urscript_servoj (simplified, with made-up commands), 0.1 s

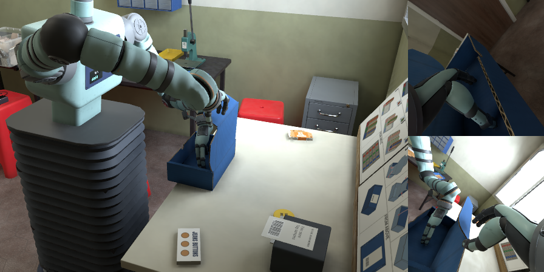R joints 118 63 -120 97 -5 42 83, 506 -91 1012, -6 34 -94, 19 93 32, 41, tips 13 13 105, 18 66 105, 4 67 105. L joints 30 19 -30 108 70 -92 -7, 434 26 793, 16 0 -99, -20 98 -3, 81, tips 13 11 102, 18 -85 105, 4 -90 105. Torso joints 221. Base. Camera 802 -1000 1462, -30 83 -47, 94 35 2
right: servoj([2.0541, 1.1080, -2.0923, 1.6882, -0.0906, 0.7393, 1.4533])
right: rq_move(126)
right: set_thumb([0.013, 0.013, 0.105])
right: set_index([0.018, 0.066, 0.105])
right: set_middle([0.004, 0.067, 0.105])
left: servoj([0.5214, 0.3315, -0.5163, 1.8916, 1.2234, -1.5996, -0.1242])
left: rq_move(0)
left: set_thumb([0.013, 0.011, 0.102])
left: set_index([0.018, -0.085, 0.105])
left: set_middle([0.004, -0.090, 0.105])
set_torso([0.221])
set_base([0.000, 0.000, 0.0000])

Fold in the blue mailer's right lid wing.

right: servoj([2.0165, 1.1367, -2.0778, 1.6648, -0.0198, 0.7500, 1.5010])
right: rq_move(130)
right: set_thumb([0.013, 0.012, 0.105])
right: set_index([0.018, 0.067, 0.105])
right: set_middle([0.004, 0.066, 0.105])
left: servoj([0.5062, 0.3279, -0.5185, 1.8680, 1.2137, -1.5704, -0.1663])
left: rq_move(30)
left: set_thumb([0.017, 0.004, 0.103])
left: set_index([0.022, -0.074, 0.107])
left: set_middle([0.004, -0.090, 0.106])
set_torso([0.220])
set_base([0.000, 0.000, 0.0002])
